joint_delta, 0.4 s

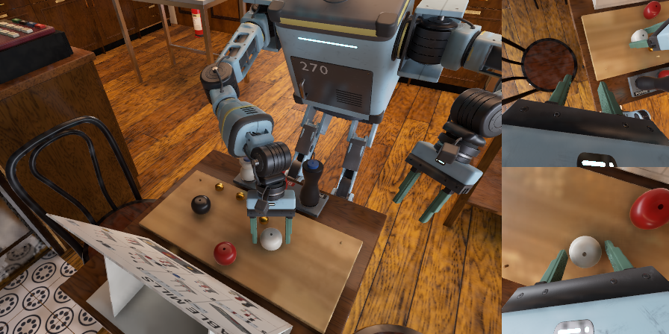R joints 103 -1 -90 61 65 -66 36, 615 75 791, 29 17 -94, 50 -87 0, 70. L joints 119 77 -89 121 -98 64 -160, 503 337 946, 43 -21 -88, -43 -90 0, 50. Torso joints 387. Base. Camera 1007 301 1430, -61 -43 -66, -54 84 -5

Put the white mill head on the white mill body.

R500499500499499501500460 B500500500
